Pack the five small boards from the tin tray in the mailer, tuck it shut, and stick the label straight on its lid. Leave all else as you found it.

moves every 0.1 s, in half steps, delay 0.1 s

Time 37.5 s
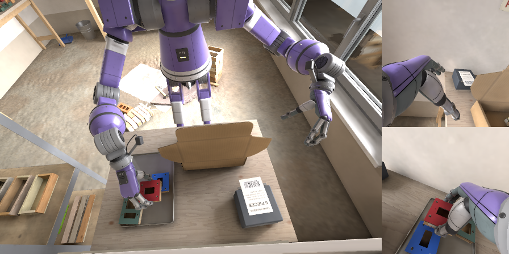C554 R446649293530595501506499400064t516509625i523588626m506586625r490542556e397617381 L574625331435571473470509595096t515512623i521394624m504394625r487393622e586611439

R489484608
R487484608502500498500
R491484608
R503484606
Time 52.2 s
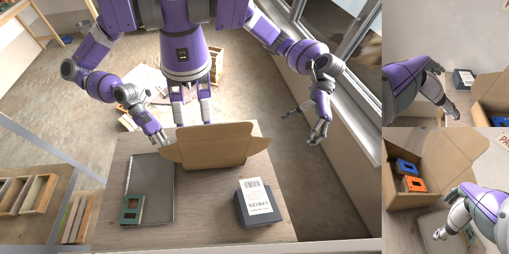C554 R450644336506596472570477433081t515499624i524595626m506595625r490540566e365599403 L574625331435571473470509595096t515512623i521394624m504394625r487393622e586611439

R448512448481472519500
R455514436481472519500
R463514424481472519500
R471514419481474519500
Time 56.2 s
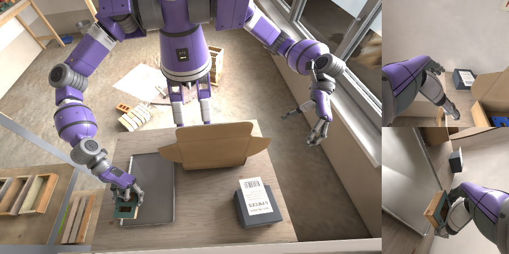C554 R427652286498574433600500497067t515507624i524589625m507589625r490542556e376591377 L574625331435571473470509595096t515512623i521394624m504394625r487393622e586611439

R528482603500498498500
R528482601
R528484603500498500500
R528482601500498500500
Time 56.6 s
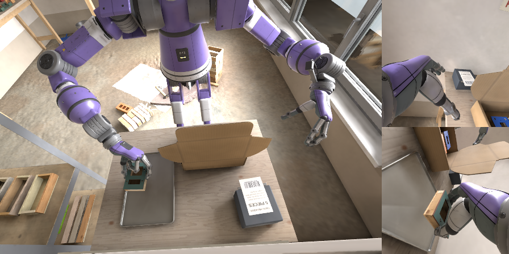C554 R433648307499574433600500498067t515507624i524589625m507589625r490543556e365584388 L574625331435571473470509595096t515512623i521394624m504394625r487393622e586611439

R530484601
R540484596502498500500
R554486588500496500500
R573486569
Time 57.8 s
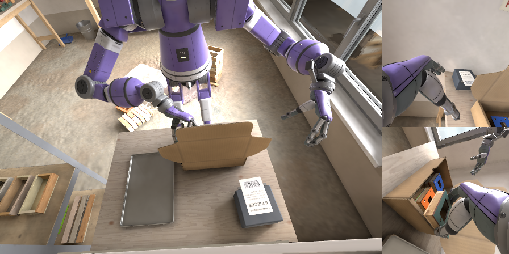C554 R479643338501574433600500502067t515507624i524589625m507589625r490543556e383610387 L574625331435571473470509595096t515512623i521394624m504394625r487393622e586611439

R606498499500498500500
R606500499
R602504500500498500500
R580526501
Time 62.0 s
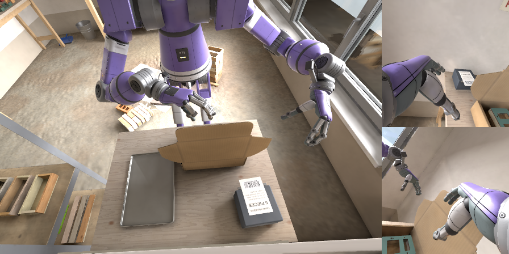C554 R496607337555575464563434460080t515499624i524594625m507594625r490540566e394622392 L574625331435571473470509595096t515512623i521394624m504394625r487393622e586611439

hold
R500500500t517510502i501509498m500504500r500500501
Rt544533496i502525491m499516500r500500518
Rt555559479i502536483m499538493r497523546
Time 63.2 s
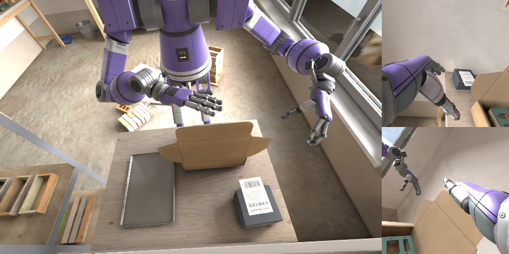C554 R496607336555575464563434460031t558603574i527643597m505654602r483644598e395622391 L574625331435571473470509595096t515512623i521394624m504394625r487393622e586611439

R503518424m500501499
R503524440m500500499
R501528480m500499500
R499528516
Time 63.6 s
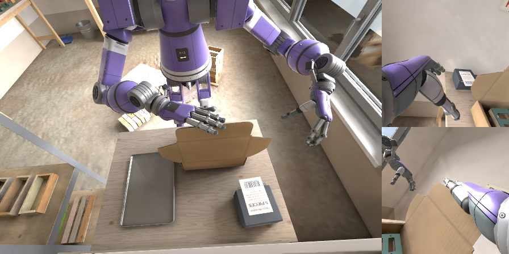C554 R497610323555575464563434459030t556604574i527643597m505654601r483645597e396618384 L574625331435571473470509595096t515512623i521394624m504394625r487393622e586611439

R496522548t501500500
R495520566r500500499
R497526572t501499500
R497532570r499498502
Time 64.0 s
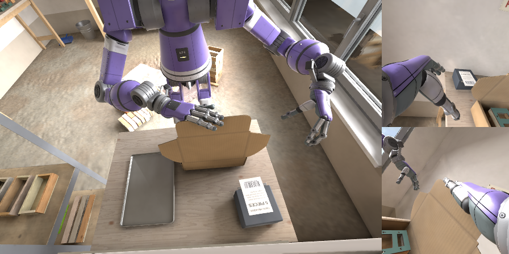C554 R496614330555575463563434460030t557604574i527643597m505653602r483646596e394622391 L574625331435571473470509595096t515512623i521394624m504394625r487393622e586611439

R497542566t499500500i500500499r499499502
R498554558
R498572544i501499501
R499584530r499496506
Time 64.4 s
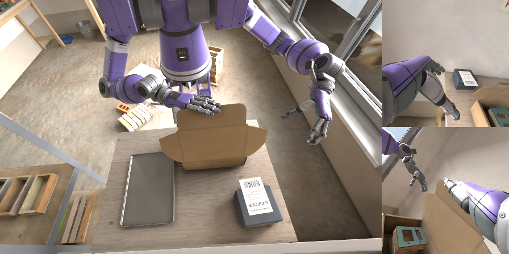C554 R496619345556574462563433462030t556604574i526644596m505653602r483649592e392626405 L574625331435571473470509595096t515512623i521394624m504394625r487393622e586611439

R499578524i500500501r499495506
R499562520r499495505
R500552508r499496504
R500546490r499497503
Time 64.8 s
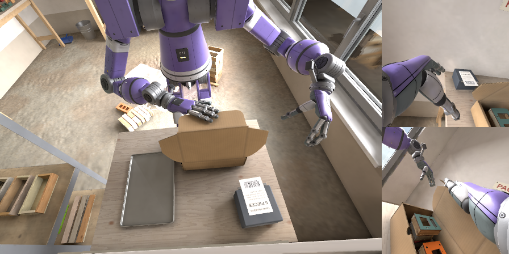C554 R495632350555575463563434460030t556604574i527644597m505653602r482645598e391627415 L574625331435571473470509595096t515512623i521394624m504394625r487393622e586611439

R501540476m500499502
R499536470m499499502
R499524480r498493508
R498516492r498492510
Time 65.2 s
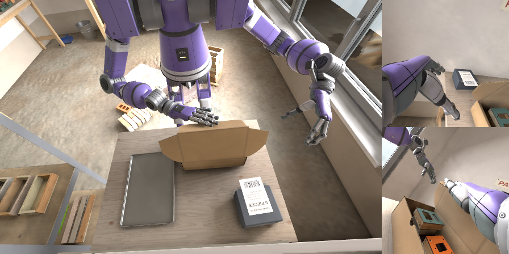C554 R496639348557573462563432461030t556604574i527644597m505654601r483650590e390627413 L574625331435571473470509595096t515512623i521394624m504394625r487393622e586611439

Rr498490512
R498506500r497489513
R499480512r497488514
R499452522r497488514
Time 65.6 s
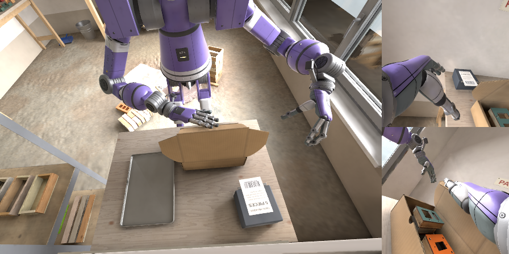C554 R496640346557573463563432462030t556604574i527644597m504653602r483650590e390627412 L574625331435571473470509595096t515512623i521394624m504394625r487393622e586611439

R499430516r499489512
R498422504r500490510
R500416490
R501420482r501500500
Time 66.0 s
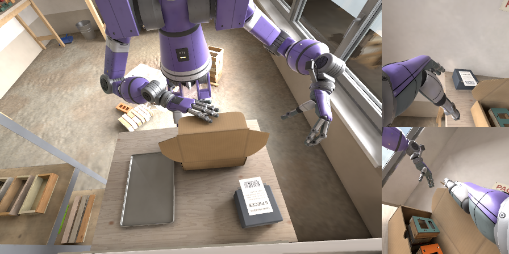C554 R495628349555575464563434460030t556604574i527644597m504653602r481638605e391627412 L574625331435571473470509595096t515512623i521394624m504394625r487393622e586611439

R501450488r501507493
R500478496r501509492
Rr501507493
hold
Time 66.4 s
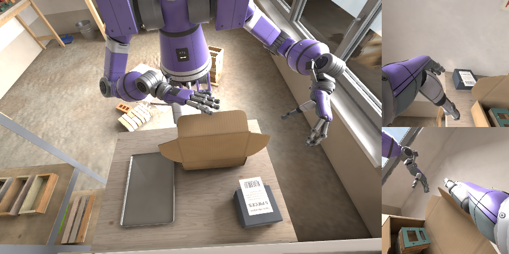C554 R496616347555575464563434460030t556604574i527644597m504653602r482642601e393626405 L574625331435571473470509595096t515512623i521394624m504394625r487393622e586611439

Rr500502497 B499500500
Rr500502497 B492504500
B480509500
B466516500
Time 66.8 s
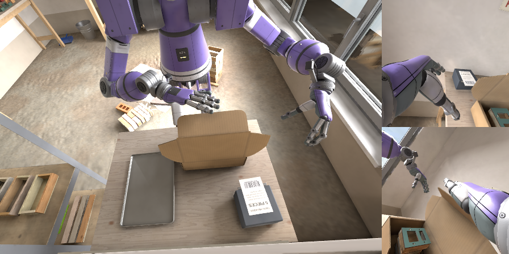C554 R496617347556575464563434459030t556604574i527644597m504653602r483643600e393626406 L574625331435571473470509595096t515512623i521394624m504394625r487393622e586611440

B454521500
B448524500
B447524501
B450523501
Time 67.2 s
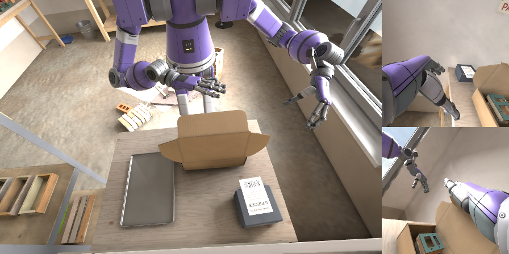C554 R503616366555575464563434460030t556604574i527644597m504653602r483642601e400626424 L582625350435571473470509595096t515512623i521394624m504394625r487393622e593611457

B458519500
B470514500
B483508500
hold
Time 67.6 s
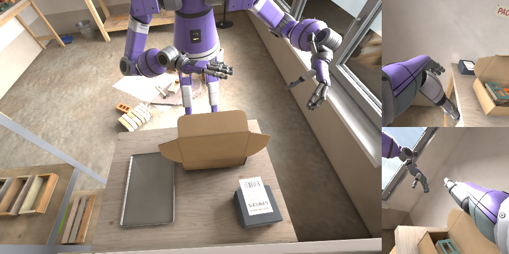C554 R511616384555575464563434460030t556604574i527644597m504653602r483642601e408626442 L589625368435571472470509595096t515512623i521394624m504394625r487393622e601611476

hold
hold
hold
hold
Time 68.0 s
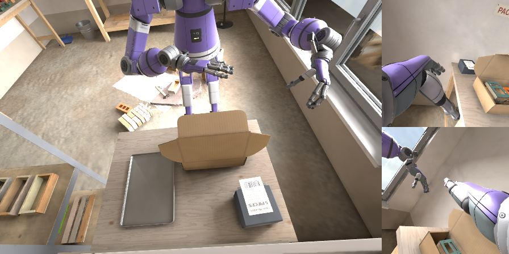C554 R511617385556575464563434460030t555604574i527644597m504653602r483642601e409626443 L590625370435571473470509595096t515512623i521394624m504394625r487393622e601611478

hold
hold
hold
Lt505497501i500497499m500499500
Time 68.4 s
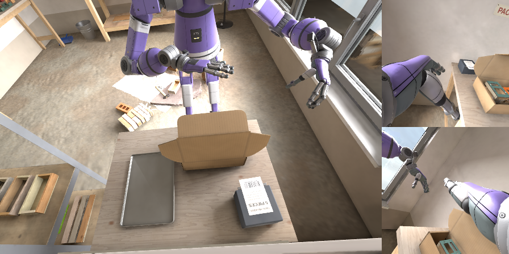C554 R511616386555575464563434460030t555604574i527644597m504653602r483642601e409626443 L590625370435571473470509595096t515512623i521394624m504394625r487393622e601611478

Lt534476502i501487494m500492499r500497499
Lt557446489i503478488m500478495r499488496
Lt552421469i505469477m500465486r497476488
Lt514413454i504475480m500469484r496473484
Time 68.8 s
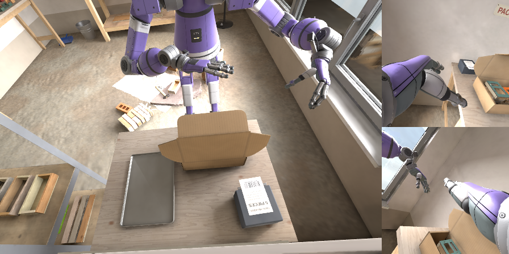C554 R511616386555575464563434460030t555604574i527644597m504653602r483642601e409626444 L590625370435571473470509595096t537499625i522387621m504388625r487391621e601611478

Lt484435462m500481487r497481487
Li501494494m501490491r498490492
Lt489489493i500501501
Lt497498500i499518511m500507505r500502501
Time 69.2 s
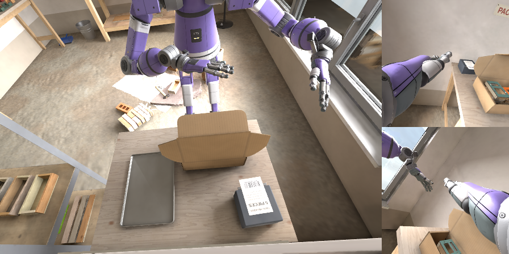C554 R511616386555575464563434460030t555604574i527644597m504653602r483642601e409626444 L590625370435571473470509595031t562401577i526358600m504352607r483361604e601611478

Lt503502501i498541513m500533515r501520510
Lt503504503i498550504m500554510r503543510
Lt501503503i498538495m500548499r503550500
Lt504504502i499518494m500529494r502538492
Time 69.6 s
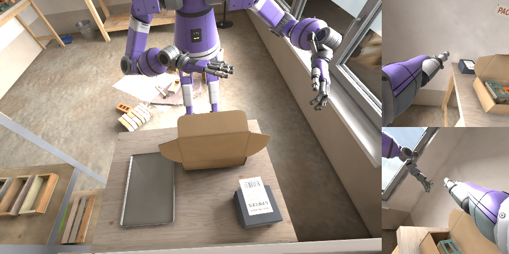C554 R511616386555575464563434460030t555604574i527644597m504653602r483642601e409626444 L590625370435571473470509595003t560400577i524390614m504373618r484374611e601611478

Li500506497
Li500503497m500507497
Lm500504497
Ri500498502
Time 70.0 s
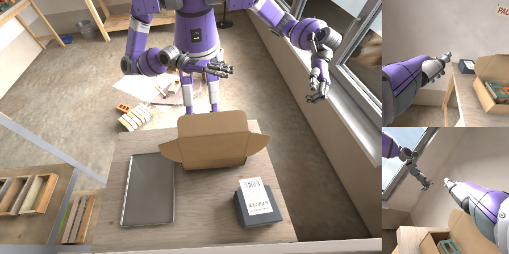C554 R511616386555575464563434460030t555604574i527644597m504653602r483642601e409626444 L590625370435571473470509595000t564404579i523418606m505414613r487421606e601611478

Rt502499501i499482512m501490508r500502498
Rt506496502i497458515m501466517r501482511
Rt507494504i497449506m501447512r503455514
Rt506495503i498460496m500448501r504443504
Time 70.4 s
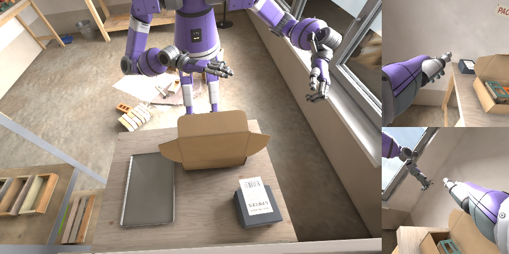C554 R511616386555575464563434460014t558602575i525623610m505639612r483639604e409626444 L590625370435571473470509595000t565404579i523419605m505416611r487421606e601611478

Rt505496502r503458493
Ri500492497
Rt501498502i500496498m500494497r500494496
hold
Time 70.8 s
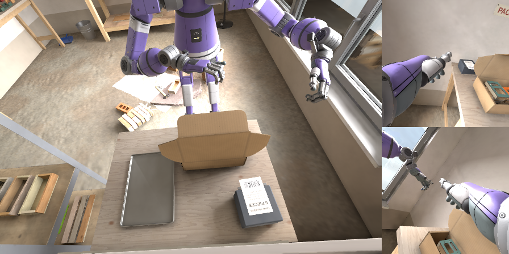C554 R511616386555575464563434460000t564597578i523583606m505588614r487580607e409626444 L590625370435571473470509595000t565404579i523419605m505416611r487421606e601611478

R490500490506502494500 L494500492500500504500
R471502471515506483500 L485500475499498512500
R458504458523510475500 L478500463499496518500
R454504454525512473500 L474498459501496520500
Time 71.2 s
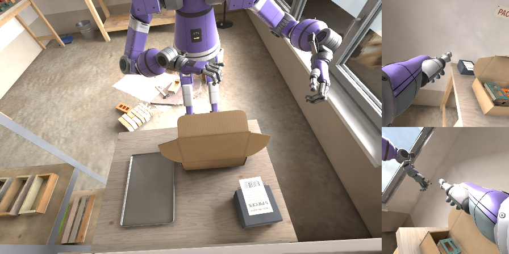C554 R510616384558574466561433457000t564596580i523580605m505584611r487579606e406625444 L589625369434570472469508595000t565404579i523419605m505416611r487421606e601612476

R454502454525512473500 L476498459501496520500
R456504454525512473500 L476498461499496518500
R456504454525512473500 L476500461499496518500
R454506454525510473500 L476500461499494520500
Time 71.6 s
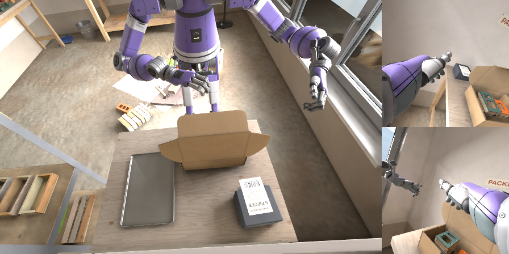C554 R501617375569568474543433440000t564596580i523580605m505584611r487579606e400621445 L584624360425559471466503594000t565404579i523419605m505416611r487421606e599614468

R454504454525510473500 L474500459499494520500
R456504456525512473500 L474500459499496520500
R456504456525512473500 L474500459499496520500
R456506456525510473500 L476500461501496520500
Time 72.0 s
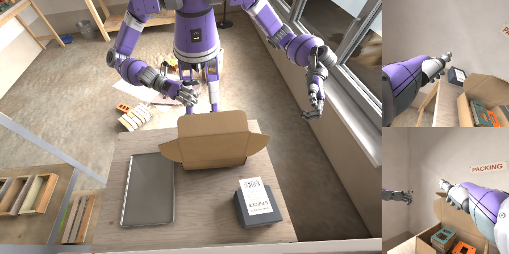C554 R491617365581556480523440424000t564596580i523580605m505584611r487579606e394616444 L577624350418547468463498593000t565404579i523419605m505416611r487421606e596618461

R460504458523510473500e456432458 L476498463501496518500
R462504460521510477500e454412448 L478498465499496516500
R460506460521510477500e466418452 L479500467499496516500
R456506458523512477500e481444467 L478500465499496518500
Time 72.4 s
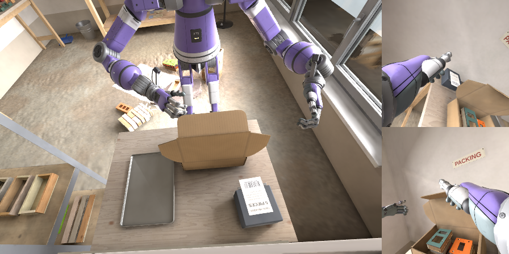C554 R483618356589543483507451413000t564596580i523580605m505584611r487579606e386602436 L572623342413535466461492592000t565404579i523419605m505416611r487421606e591620454

R458508460525510475500e491470480 L476502463499496518500
R458506458525510473500e497480484 L474500461499496520500
R456504456525512473500 L474498459501494520500
R458504458525512473500 L474500461501494518500
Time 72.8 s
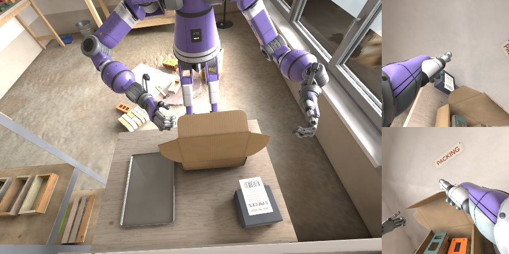C554 R474618347594528482492467406000t564596580i523580605m505584611r487579606e383593430 L567623334410523463460487591000t565404579i523419605m505416611r487421606e586622447

R458508458527510473500 L476502461499496518500
R458504456525510473500 L476498461499496520500
R456504456525512473500 L472500459501496520500
R458506458527512473500 L472500461501496520500
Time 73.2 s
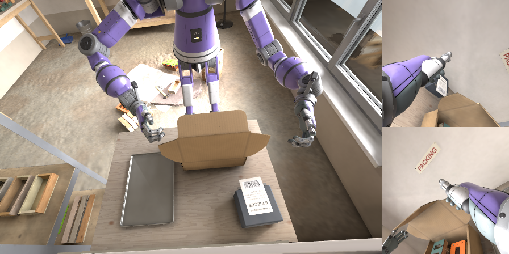C554 R465618338597513478480488403000t564596580i523580605m505584611r487579606e383590427 L561622326409510460459481589000t565404579i523419605m505416611r487421606e579623439

R458504456527512471500 L472500461499496518500
R460506454525512473500 L470500465499496516500
R464508448525512473500 L465498466499496514500
R483508431521510477500 L465496470499496512500
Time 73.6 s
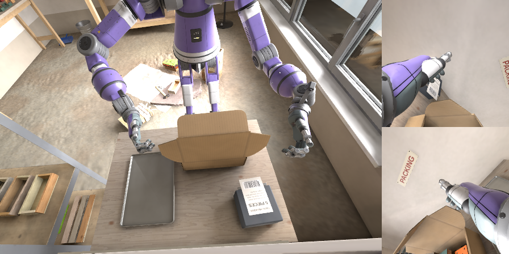C554 R456619328596498471472512405000t564596580i523580605m505584611r487579606e385589424 L555621318409497458460476588000t565404579i523419605m505416611r487421606e572624432

R506508416517508483500 L463496474502496510500
R538506420510504490500 L461494478502498508500
R563502433 L459494484
R578496457 L458494488
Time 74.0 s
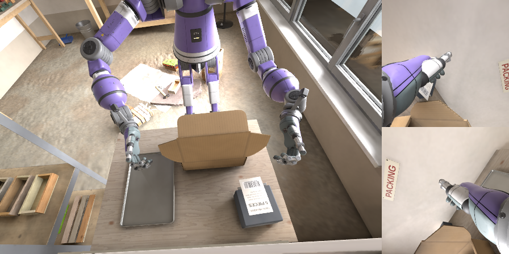C554 R457620312593490466470527409000t564596580i523580605m505584611r487579606e394590413 L547620312411491456460473588000t565404579i523419605m505416611r487421606e566623428

R575490479 L462494492
R548494494 L474494495
R518496499
hold
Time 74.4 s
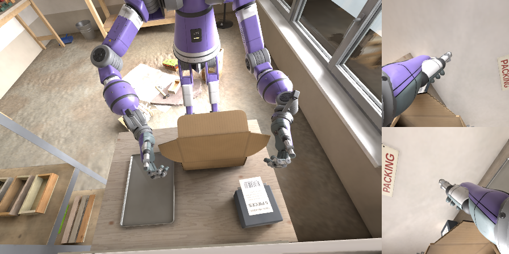C554 R471619306593490466470528409000t564596580i523580605m505584611r487579606e403594407 L540619310411490456460472587000t565404579i523419605m505416611r487421606e563624426

R500500500
hold
hold
R516496509 L484496509
R533492519500502500500 L469492517
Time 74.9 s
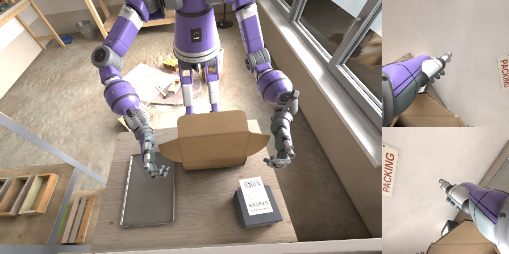C554 R471619306593490466469527409000t564596580i523580605m505584611r487579606e403595408 L540619310411490456460472587000t565404579i523419605m505416611r487421606e563624426

R539492524 L469494519500498500500
R523494523500502500500 L479496517500496500500
R521492521498502498500e548592552 L481498517500496500500
R513496521498506498500e567598559 L483500519500496502500
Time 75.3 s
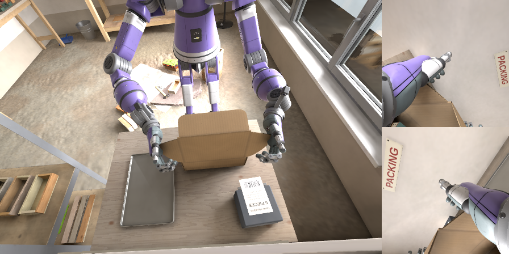C554 R477618311593491464468528409000t564596580i523580605m505584611r487579606e406607414 L534618313411491454458472587000t565404579i523419605m505416611r487421606e562626430

R515500523500512498500e587594562 L477500523500492502500
R519504523500518498500e601586561 L471500525500484502500e478522535
R523506525500522498500e611576561 L467504525500480504500e470524539
R523504525500524498500 L471504523500478504500e454526538
